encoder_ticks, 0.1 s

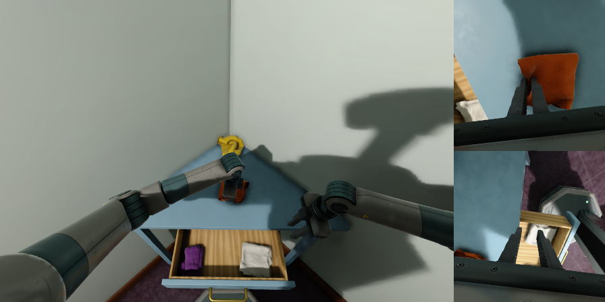R joints 33 59 -69 126 -123 70 -26, 383 -243 872, 0 24 -97, -100 2 0, 34. L joints 42 10 -69 86 -142 91 -33, 544 -20 814, 6 -1 -100, 99 -14 7, 10. Torso joints 874. Base. Head 0 49. Camera 132 -2 1596, 66 0 -75, 0 -100 0
2421,2720,1265,3486,645,2845,1752,34,2521,2157,1263,3021,438,3089,1671,10,874,0,0,2048,2048,2601

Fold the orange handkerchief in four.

2422,2720,1265,3485,645,2845,1751,34,2523,2154,1263,3008,439,3082,1664,5,873,0,0,2048,2048,2601
